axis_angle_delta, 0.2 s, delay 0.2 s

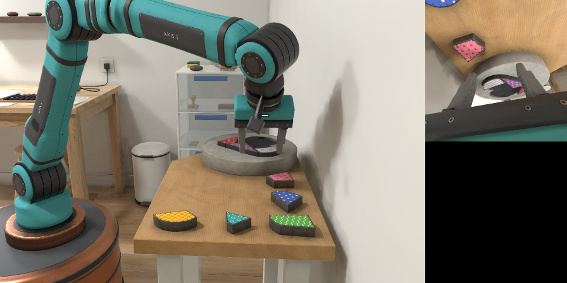R 728 -443 82, 5 45 -89, -100 10 -1, 66. Camera 601 -1197 329, 3 95 -30, 100 -4 0

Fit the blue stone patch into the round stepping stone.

position: 2.3 -9.6 -1.2; rotation: 0.47 -0.19 -0.86 40.6
